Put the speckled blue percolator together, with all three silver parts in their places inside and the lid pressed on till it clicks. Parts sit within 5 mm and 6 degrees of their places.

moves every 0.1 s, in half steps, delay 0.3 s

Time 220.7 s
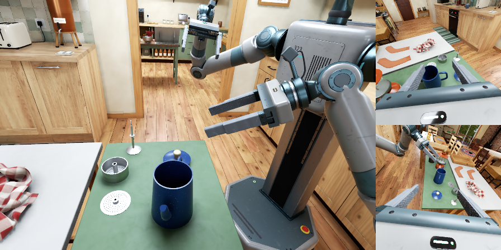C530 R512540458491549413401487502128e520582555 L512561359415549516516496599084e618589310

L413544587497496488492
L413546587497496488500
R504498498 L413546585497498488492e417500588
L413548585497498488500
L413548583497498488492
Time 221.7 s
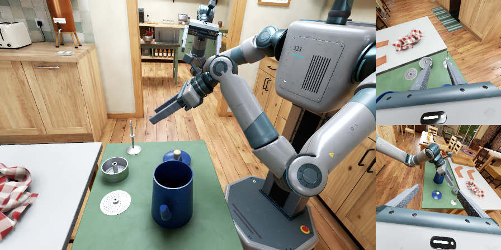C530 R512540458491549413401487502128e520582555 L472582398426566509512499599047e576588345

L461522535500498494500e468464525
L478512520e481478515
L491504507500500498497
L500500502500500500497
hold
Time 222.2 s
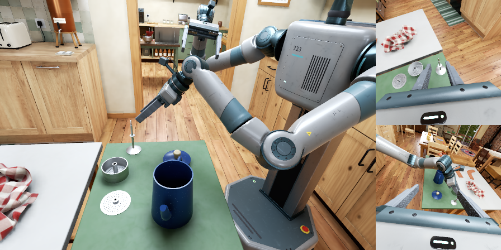C530 R512540458491549413401487502128e520581555 L459590411431572506510500600047e564580358

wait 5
L504496498
L504494496
hold
hold
hold
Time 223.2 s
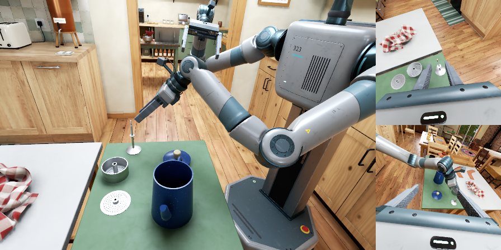C530 R512540458491549413401487502128e520581555 L458591412431572506509500600044e563578358

L498504500500500500497
L490512499500500500488
L476524500
L466534501500500500494e493494511
L462540501e493492511
L466538499
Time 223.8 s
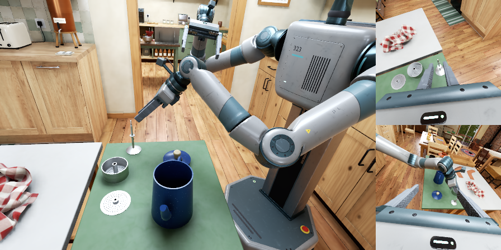C530 R512540458491549413401487502128e520581555 L457592411431572506509500600032e563578359

L474530500
L484522501e496492504
L492510501
hold
hold
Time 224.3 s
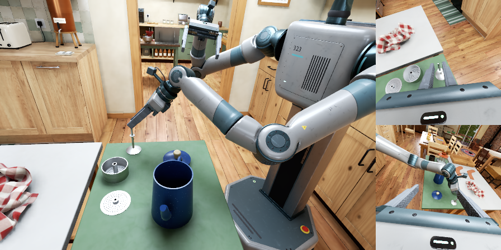C530 R512540458491549413401487502128e520581555 L449600412431572506509500600026e562577361

hold
L504498498500500502474
hold
hold
hold
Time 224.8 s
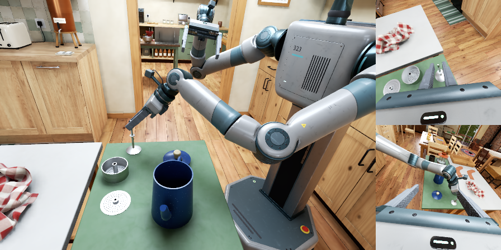C530 R512540458491549413401487502128e520581555 L448601412431572506509500600018e561576361

L502498500
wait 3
L502488498
L504476498500498500500
L509452493500494500500
L517432489500490500500
L530412476500488500500
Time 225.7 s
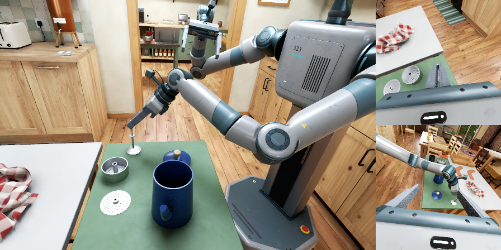C530 R512540458491549413401487502128e520582555 L448600412431572506509501600006e561576361

L545402465500486500500
L560400455500484500500
L570404447500484500500e505448440
L579414440500484500500e510442429
L584422433500484500500e517432415
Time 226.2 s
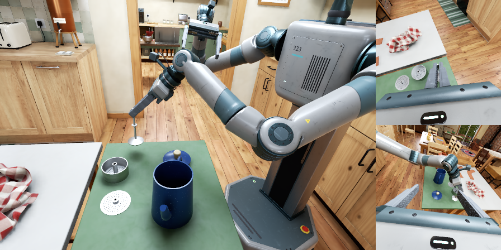C530 R512540458492549413401487502128e520581555 L455582407430572500500500600006e560569356

L586434427500482498500e525428410
L587442421500482498500e534428406
L587452413500482498500e542430407
L586464407500484498500e552444408
L584474400500484498500e559466414
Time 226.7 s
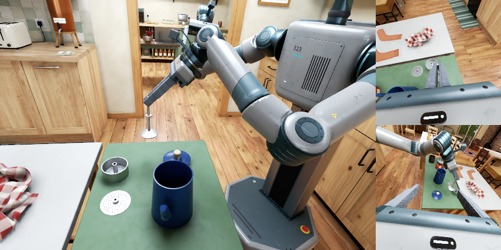C530 R512540458492549413401487502128e520582555 L472566392431571491487500599006e564555337

L580482400500484498500e565470417
L572490407500484500500e567464421
L561494421500486500500
L545498441
L529500460500494498500
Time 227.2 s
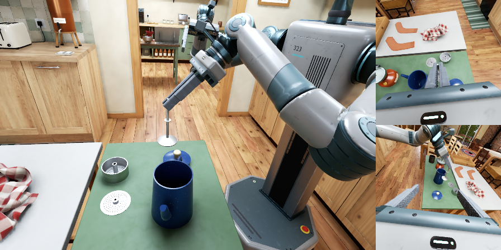C530 R512540458492549413401487502128e521582555 L489560372432572483475500597006e577546318

L516500479
hold
hold
L504498498
hold
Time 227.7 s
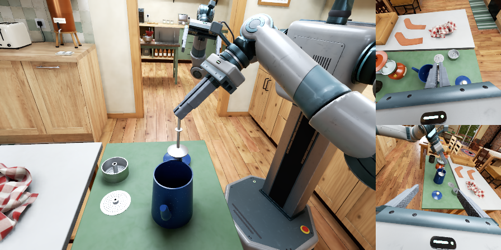C530 R512540458491549413401487502128e521582555 L495560363434572480471500596006e583544312

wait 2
L501498490
L500496476
L498496452
L498498430
L495512417
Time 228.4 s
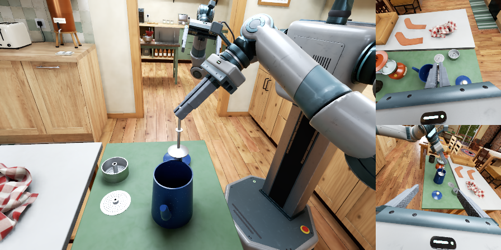C530 R512540458491549413401487502128e521582555 L495560362434572480471500596006e584544311

L495530415
L497560440
L499588464
L501612486
L502620496
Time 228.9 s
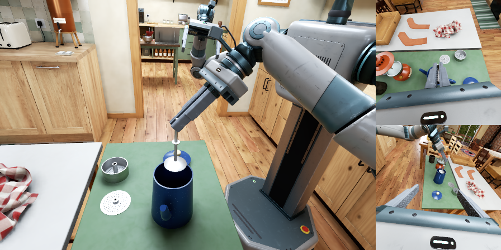C530 R512540458491549413401487502128e521582555 L493562349434572480471500596006e592546306

L504618500e528564502
L504606500
L504582500
L504560500
L504540500
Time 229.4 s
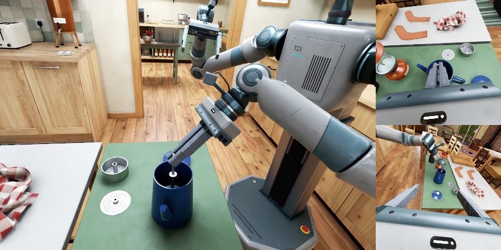C530 R512540458491549413401487502128e521582555 L493588344434572480471500596006e601562305

L502528498
hold
L504506498
L504500500
hold
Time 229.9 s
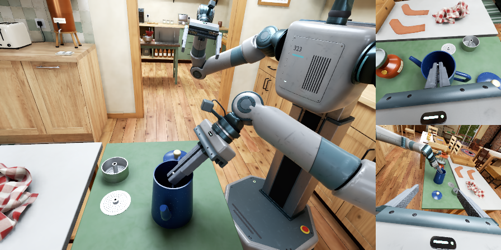C530 R512540458491549413401487502128e520582555 L493599344434572480471500596006e603567305

hold
L502500500500500500514
hold
hold
hold
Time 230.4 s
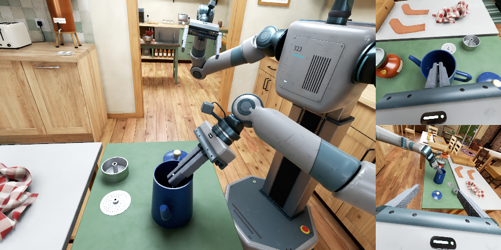C530 R512540458491549413401487502128e520582555 L493600344433572480471500596020e603568306

R498502496500502500500 L506494500
R491508491500504500500 L510486501
R478520480502508498492 L518468503
R461534467502514496500 L528448506
R442550451504520494488 L542434501500498500504
R427564438506524495500 L561430489500494500500
R419572429507528493491e488534445 L579432470500490500509
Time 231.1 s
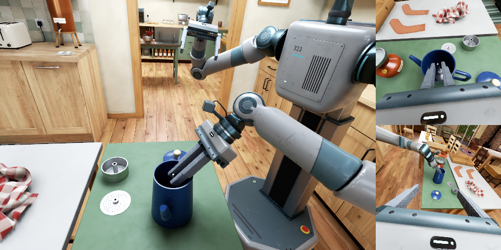C530 R509542456489550414401488505120e520583554 L495597345433572479471500596020e603566305

R418576425507530493500e487540433 L592442451500486500500
R420578421507530493491 L601452438500482500509
R422578419506530495500 L606460430500480502500e584470459
R422576419506532495491 L602468430500480500506
R424578418507532493500 L592474435500482500500
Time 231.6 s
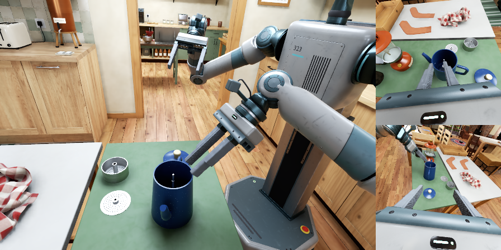C530 R494555443478554418403492521102e519589545 L507584341434571476466500594033e609560299

R427578416507532493491 L572480450500484500500
R429578414507532493500 L551486466
R433578414507530493491 L530492478500494500500
R435578412507530493500e505532392 L515496489
R437578411507530493491e507530390 L506498496500498500503
